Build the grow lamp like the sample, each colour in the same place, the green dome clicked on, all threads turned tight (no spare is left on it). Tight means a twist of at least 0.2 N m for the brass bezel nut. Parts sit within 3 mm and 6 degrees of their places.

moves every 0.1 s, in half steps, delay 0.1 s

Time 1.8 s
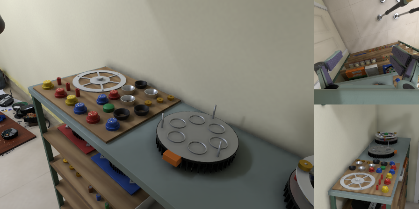C530 R421545262500600500447500585120e421517346

hold
B501499501
B503495503
B507489507
B511483510
B515479513
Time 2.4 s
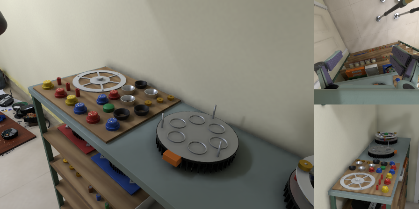C530 R424545263500600500446500584120e425517346

B518474517
B520470520
B523466521
B525463523
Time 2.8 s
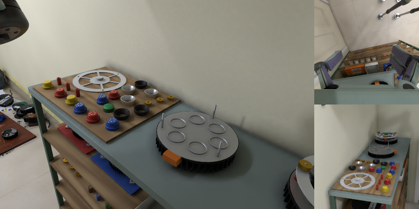C530 R439545264500600500441500581120e436517348

B527461525
B528459527
B529457527
B529457527
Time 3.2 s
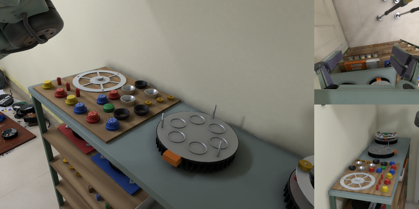C530 R458545266500600500436500577120e448517350

B530457527
B530458527
B528459526
B526462525
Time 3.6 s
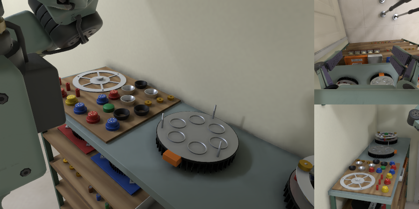C530 R481545271500600500430500572120e464517353

B524464523
B522468520
B519472518
B516477515
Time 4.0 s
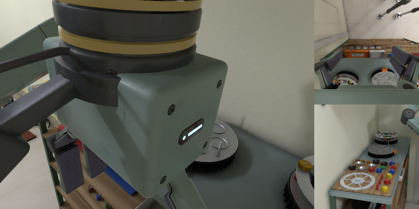C530 R500545277500600500426500567120e478517357

B513481512
B509486509
B505491506
hold
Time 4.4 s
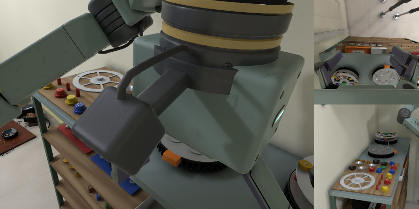C530 R511545280500600500423500564120e485517360

hold
hold
hold
R499500504500500500460
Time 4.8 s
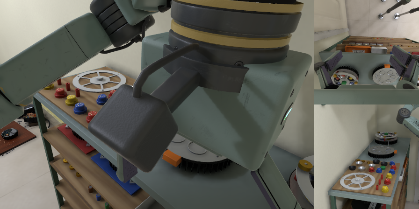C530 R511545281500600500423500564120e485517360

R488502528500498500460
R479506557500494500460
R472512585500492500460
R465518599500494500460
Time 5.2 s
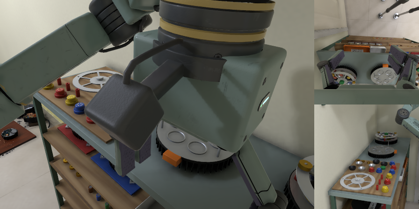C530 R509545286500600500422500562109e483518366

R461522607500494502460
R462526604500494502460
R463530606500494502460e418518591
R462532604500494502500e402510586
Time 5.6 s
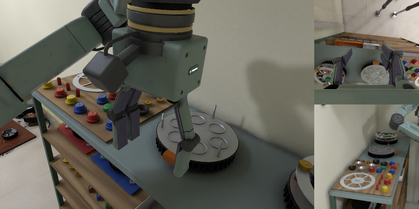C530 R501550307500600499419501559073e472525385

R462532602502494501500e393504576
R465534599502494501500e395516567
R464536602500492502500e385514560
R462536604500492502500e372508550
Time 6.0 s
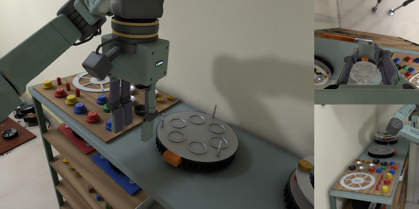C530 R494557329500600500416500555043e451527402

R464536602502494500500e376512539
R464540602502494500500e377516529
R465540599500494502500e379514518
R463540600500494502500e378506506
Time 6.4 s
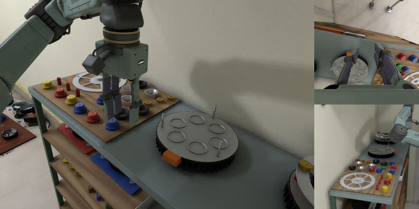C530 R485566353500600500413500550043e418531412

R463542600500494500500e386514499
R465542597502494500500e395510491
R467546597502492500500e407520490
R467548593502492501500e424530492
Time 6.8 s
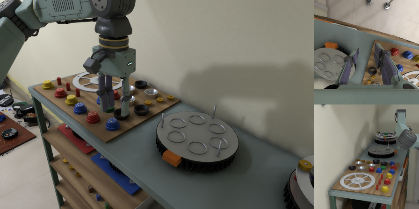C530 R477575374500600499411500546043e395535411

R473544575502494500500e437514487
R481538554502494500500e452496483
R490522527e477492489
R498508509
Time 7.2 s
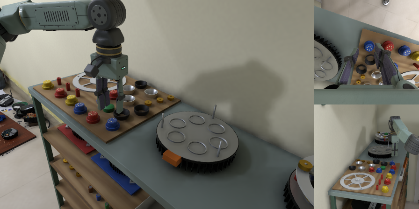C530 R472583388500600500409500542043e385537409

hold
hold
R501510504
R500522510
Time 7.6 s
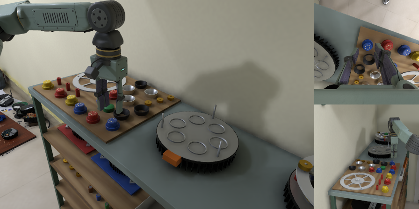C530 R472584389500600500409500542043e384537408

R500536510
R501542506
R500544502
R500542500
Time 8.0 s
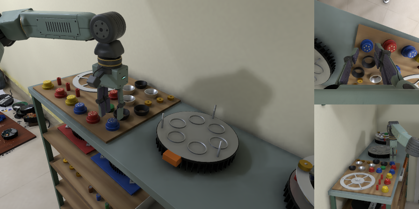C530 R472592391500600500409500542043e384540409

R500532500500500500500
R500520500
hold
hold
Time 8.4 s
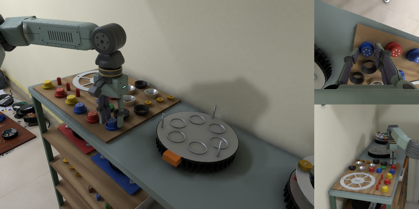C530 R472598391500600500409500542043e384543410

hold
R500500500500500500483
hold
hold
hold
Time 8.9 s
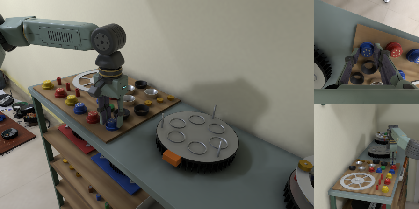C530 R472598391500600500409500542035e384544410

hold
hold
R500500500500500500495
hold
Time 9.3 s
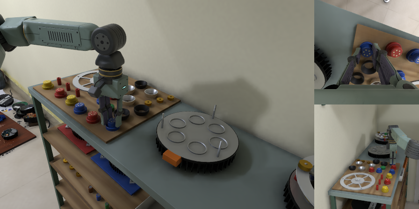C530 R472598391500600500409500542029e384544410

hold
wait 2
R500472500
R506442499
R524422488500498500500
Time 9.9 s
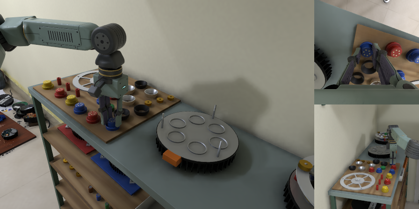C530 R472596391500600500409500542029e384543410

R548422478500496500500
R570434468500496500500
R585448460500496500500
R594460456500496500500
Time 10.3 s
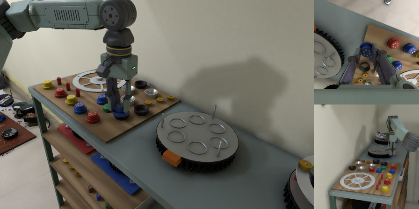C530 R481581387500600500408500540029e395533410

R592470456
R594476456500496498500e600466487
R596482455500496498500e606486488
R596486455500496498500e611512491
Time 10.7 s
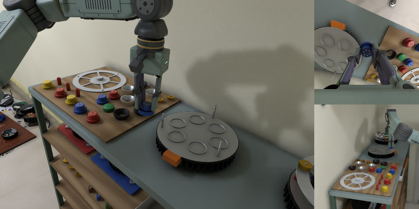C530 R501574377499600500407499537029e418525409

R598492453500496498500
R598496453
R594500456501496498500
R578508464501496498500
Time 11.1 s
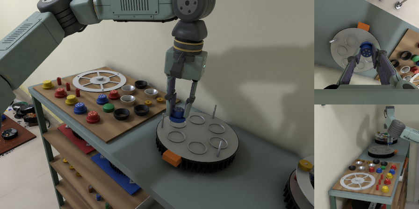C530 R521571368499600500406499535029e441526405

R557516473500496498500
R530512486
hold
R500500502
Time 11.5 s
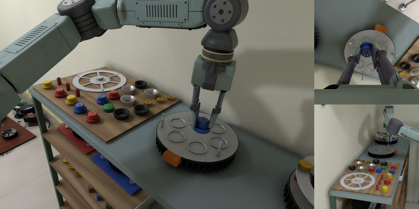C530 R534574362499600500405500533029e453526400

hold
R500504502
R499520504
R497540505
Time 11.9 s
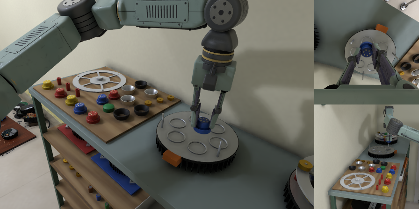C530 R534574362500600500405500533029e453526400

R497556505
R499560502
R500548500
R500534500
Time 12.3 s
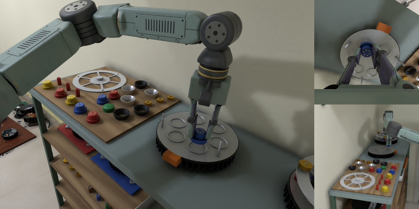C530 R534586363500600500405500533029e453532403

R500522500
R500514500
hold
hold
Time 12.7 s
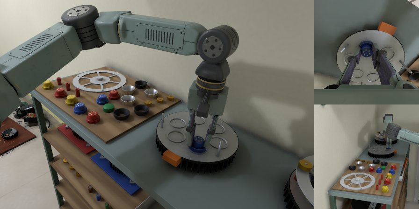C530 R534590363500600500405500533029e453534404

hold
R500500500500500500511
hold
hold
hold
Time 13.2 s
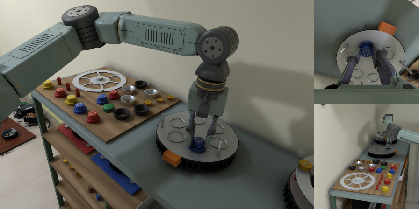C530 R534590363500600500405500533034e453534404

hold
hold
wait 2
R497476503500498500503
R487452507
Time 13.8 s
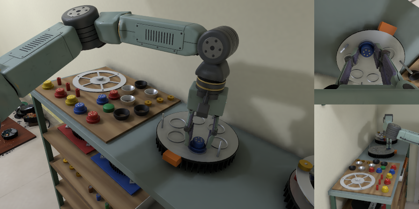C530 R534590363500600500405500533040e453534404

R457444519500496500500
R428454532500494500500
R408470544500492500500
R399482548500492500500
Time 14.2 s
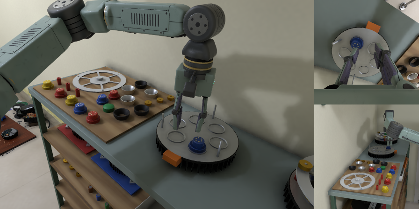C530 R523579368500600500404501529043e444529406

R397492548500494502500
R397498548500494502500
R393502549500494502500
R396506547499494502500
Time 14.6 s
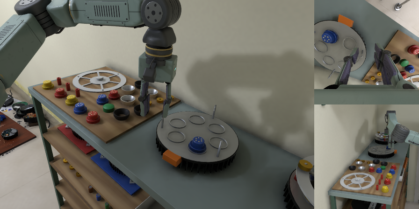C530 R501578378501600500403501524043e421529411

R396512547499492502500
R397514548500492502500e382522490
R395518549500494502500e382526482
R397522548500494502500e385532475
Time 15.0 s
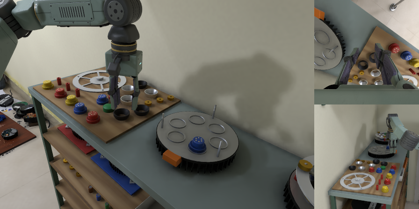C530 R479580388501600500402501519043e396534411

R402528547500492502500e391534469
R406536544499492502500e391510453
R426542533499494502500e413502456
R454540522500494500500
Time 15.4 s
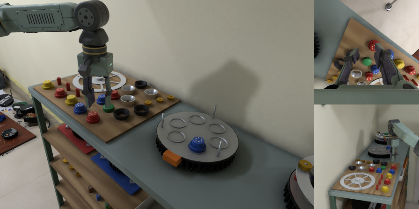C530 R459587397500600500401500514043e372539404

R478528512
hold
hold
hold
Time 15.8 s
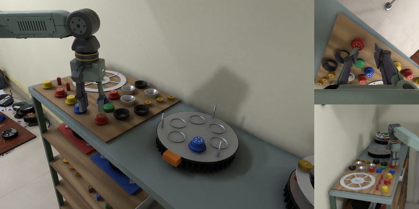C530 R454591399500600500401500512043e365542400

R514498497500488502500
R523498492500478502500
R519498493500482500500
R506500499
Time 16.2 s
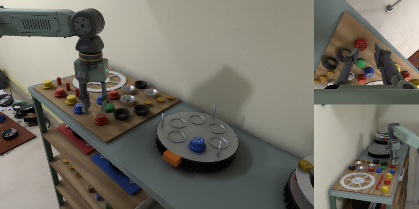C530 R458591398500600500400500502043e368539401

hold
hold
R516502496500494500500
R529502493500490500500
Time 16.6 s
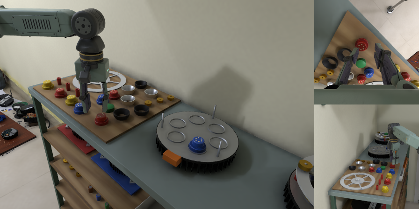C530 R458591398500600500400500501043e368539401

R523502494
hold
hold
hold
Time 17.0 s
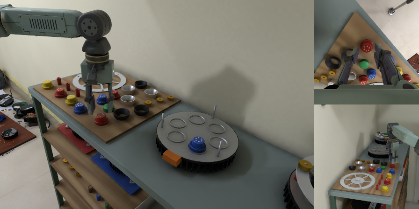C530 R462591397500600500400500497043e372537403

R500516500
R500532498
R500534498
R500526500
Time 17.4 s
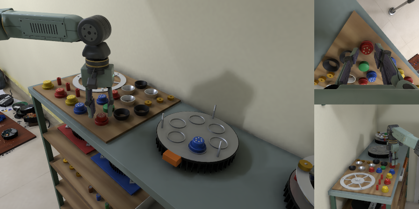C530 R462596397500600500400500497043e372539403

R500514500
hold
hold
R500500500500498500483
hold
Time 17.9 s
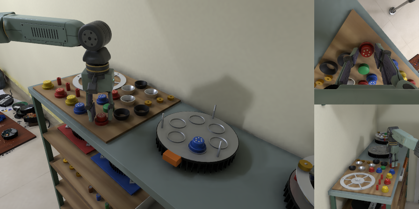C530 R462598397500600500400500496043e372541404

R500500500500500500500
hold
hold
hold
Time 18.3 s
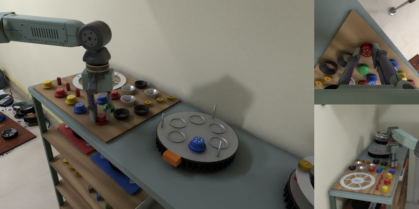C530 R462598397500600500400500496029e372541404

R500500500500500500495
hold
hold
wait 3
R502470500
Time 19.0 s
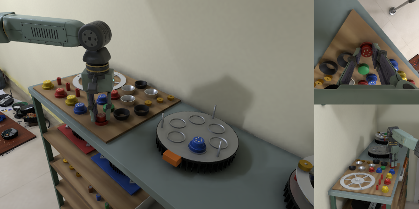C530 R462598397500600500400500496029e372541404

R508438500
R532422496500498500500
R560422491
R584434489500498502500
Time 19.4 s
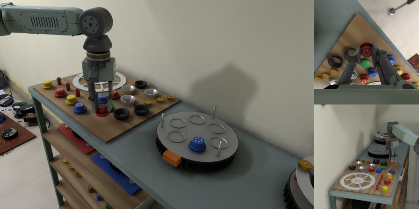C530 R464588397500600500400500496029e375536404

R598450488500498500500
R608464485500496500500
R610472487e614484517
R610478487501498498500e615504517
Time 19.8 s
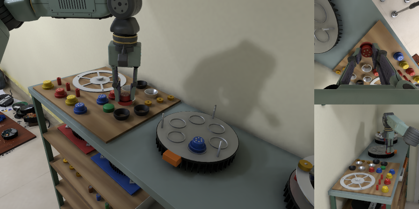C530 R484576394499600500400499494029e396526408

R612486486501496498500e614506509
R614494486
R610500487
R592508489501498498500
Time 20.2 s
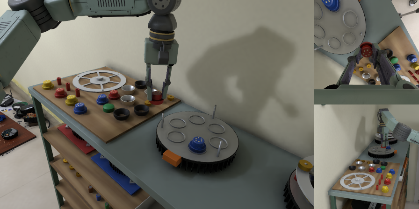C530 R508573391499600500400499492029e421526410

R566516494501496498500
R534514498
hold
hold
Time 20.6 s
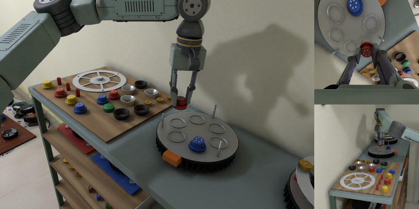C530 R523575390499600500401499490029e435527408

hold
R500500500
hold
R500510500
R500528500
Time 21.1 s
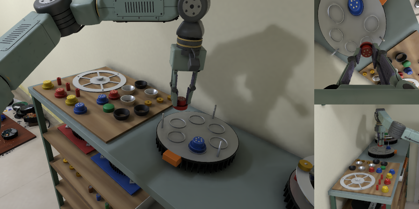C530 R523575390500600500401500490029e435527408

R500546500
R500556500
R500550500
R500538500
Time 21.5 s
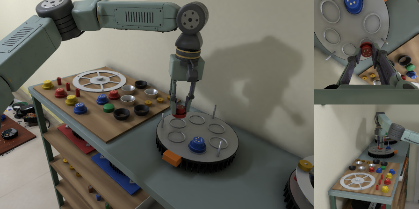C530 R523583390500600500401500490029e435531409

R500524502
R500516500
R500510500
hold
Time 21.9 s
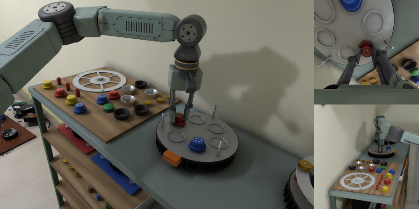C530 R523589390500600500401500490029e435534410

R500500500
hold
hold
R500500500500500500511
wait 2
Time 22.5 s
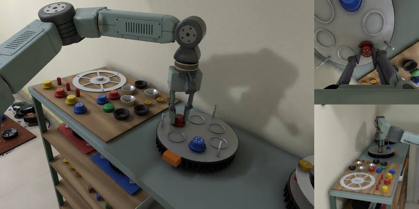C530 R523590390500600500401500490032e435534410

hold
hold
hold
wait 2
R497480503500498500503
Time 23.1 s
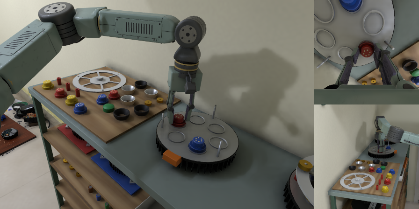C530 R523590390500600500401500490040e435534410

R490462509500492500500
R464464530500484500500
R439480552500476500500
R422492569500474500500
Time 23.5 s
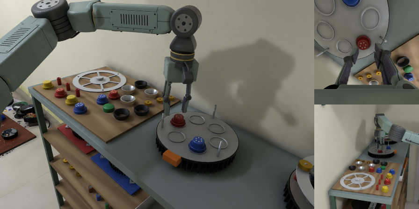C530 R518584394500600501402500482043e431531410

R417498572498472500500
R415502573498472500500
R415504573500472500500
R415506573500474502500
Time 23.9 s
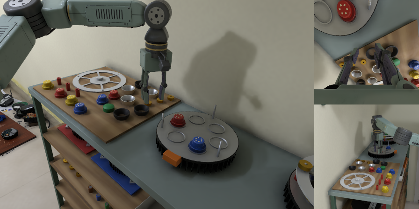C530 R500584409500600500407500462043e412531412

R413508573500474502500
R413512573500472502500
R415514573500472500500
R419516572500474500500
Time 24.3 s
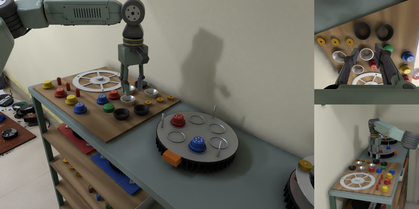C530 R482586424500600500417500445043e395533410

R420518569500474502500e444504483
R434522556500472502500
R451522541500474502500
R475516523500484500500
